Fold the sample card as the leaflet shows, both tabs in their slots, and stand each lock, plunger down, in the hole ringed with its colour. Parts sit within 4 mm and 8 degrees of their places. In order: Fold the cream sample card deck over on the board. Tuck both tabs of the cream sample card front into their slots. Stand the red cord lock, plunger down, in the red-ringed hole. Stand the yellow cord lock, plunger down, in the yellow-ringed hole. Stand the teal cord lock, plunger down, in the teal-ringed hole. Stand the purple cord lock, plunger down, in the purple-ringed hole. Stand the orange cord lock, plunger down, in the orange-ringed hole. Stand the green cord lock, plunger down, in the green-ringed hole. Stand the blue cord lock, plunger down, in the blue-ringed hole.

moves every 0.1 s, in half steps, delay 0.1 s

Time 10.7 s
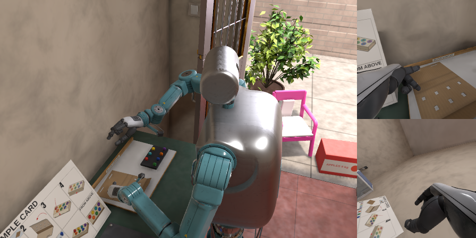C535 R441697488434556451460418459028t515517624i515577625m506544574e518681584 L445768480513587548597500475000t552413590i515438628m506456574e514735400

R492600542472536438500 Lt480542490
R504606540472538438500e504516497 Lt480542489
R514610540474538437500e504514497 Lt478543489
R524612539478538439500e504516497 Lt480542490
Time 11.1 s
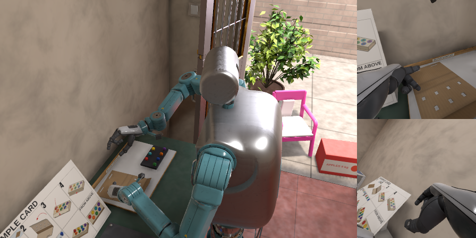C535 R440719497451573452420440492028t515517624i515577625m506544574e519684584 L445768480513587548597500475000t552413590i515438628m506456574e514735400

R532610538481538440500e506518497 Lt480542490
R544608534483538440500e505518495 Lt478543489
R553604530485538442500e505516495 Lt479542490
R557598526487534445500e503518495 Lt480542489
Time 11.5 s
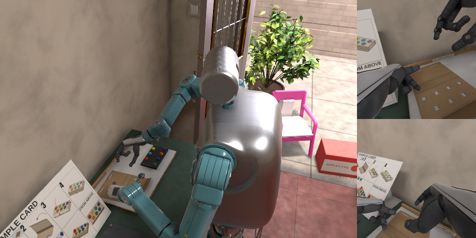C535 R448743505472582450404482523028t515517624i515577625m506544574e520688584 L445768480513587548597500475000t552413590i515438628m506456574e514735400

R550584521491530453500e501516494 Lt478543489
R538566512495520466500 Lt478543488
R521548507498510484500 Lt480542489
R509532503 Lt480541490
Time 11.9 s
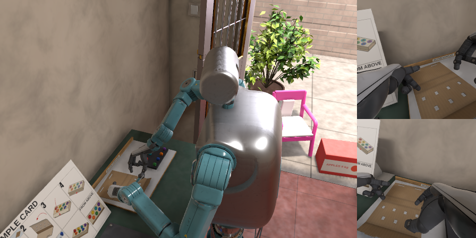C535 R459761509490585448411516543028t515517624i515577625m506544574e521692582 L445768480513587548597500475000t552413590i515438628m506456574e514735400

R500518502 Lt480542489
R500508500 Lt479542490
Lt480542489
Lt480541490
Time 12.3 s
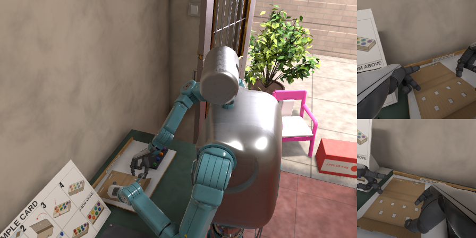C535 R460766510491585448412518545028t515517624i515577625m506544574e522695581 L445768480513587548597500475000t552413590i515438628m506456574e514735400

Lt478543489
Lt479542490
Lt480541490
Lt478543489
Lt478543488
Lt480542489
Lt480541490
Lt478543488
Lt479542490
Lt480542489
Lt478543489
Lt480542490
Lt479542490
Lt480541490
Lt478543489
R500504502 L500504500t478543489
R502510502 L502510502t480542490
R505512503 L505512503t480541490
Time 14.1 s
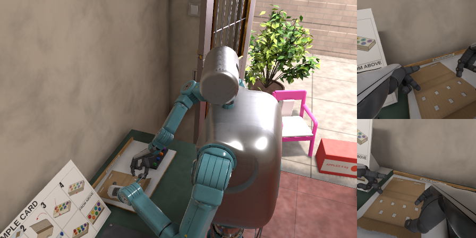C535 R460766510491585448412518545028t515517624i515577625m506544574e522695581 L445768480513587548597500475000t552413590i515438628m506456574e514735400

R505514503 L505512503t478543488
R503512504 L505510503t480542490
L502506502t480542490
Lt478543489
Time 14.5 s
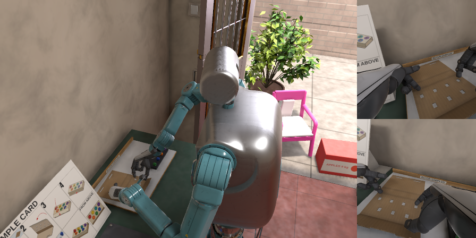C535 R461769510491585448412518545028t515517624i515577625m506544574e523696581 L446770481513587548597500475000t552413590i515438628m506456574e515736400

Lt479542490
Lt480542489
Lt478543489
Lt478543489
Lt478543489
Lt480542490
R500502500 L506500499t480542489
R500508500 L519502495t478543489
R502514500 L521508495t480542490
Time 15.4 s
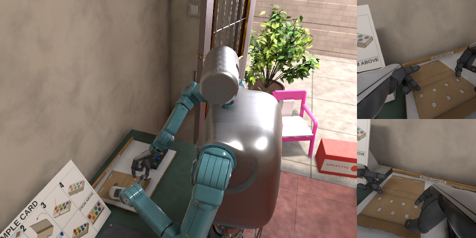C535 R461769510491585448412518545028t515517624i515577625m506544574e523696581 L446771481513587548597500475000t552413590i515438628m506456574e515736400

R502516500 L512514498t480542490
R500518500 L504518499t478543489
R500514500 L500514500t479542490
R506510497 L500512500t478542490i497506498
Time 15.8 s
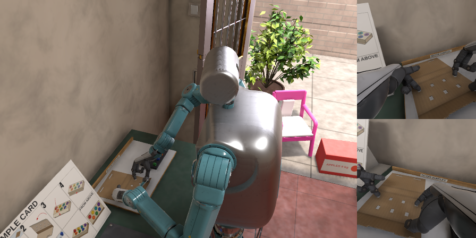C535 R461772510490585448412518545028t515517624i515576625m506544574e523698580 L449773480512586549597500475000t552413590i515438628m506456574e518736399

R513508492i500501501e498502498 L500512498t475543490i498508498
R520508487i500501501 L499512496t474543490i498509498
R526510484 L497512496t475541491i499511497
R528510482i500497500 L495512497t474540492i500513497
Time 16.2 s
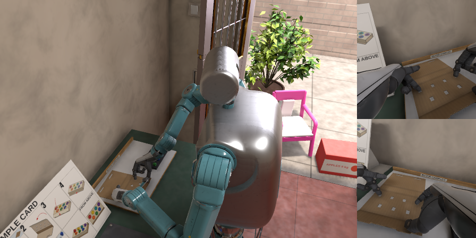C535 R463772509489585448412516545030t515517624i515581626m506544574e524698580 L448773480512586549597501475000t552413590i515440627m506456574e518736399

R529510477t500503500i500496500 L493512497t474541491i501514496
R529510475t500514498i501484498m500500498 L494510499t473541492i501514496
R530512473t501526493i502471494m500500497 L492510501t473541491i502515495
R528510471t503532489i504463489m500500497 L492508503t472540492i502516494
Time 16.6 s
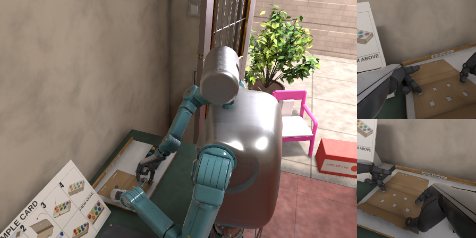C535 R467772506489585448412516546019t516526623i515576625m506544573e525701580 L446773480512586549597501475000t552413590i516447626m506456574e517736399

R520504475t499486502i499508501m500500502 L493508505t471541491
R515500477i498522505m500500502 L491506507t472540492i502512495
R513500478i498521505m500500502e492504489 L489506510t472540492i502511496
R511504478i499514502m500500501 L486506512t470541491
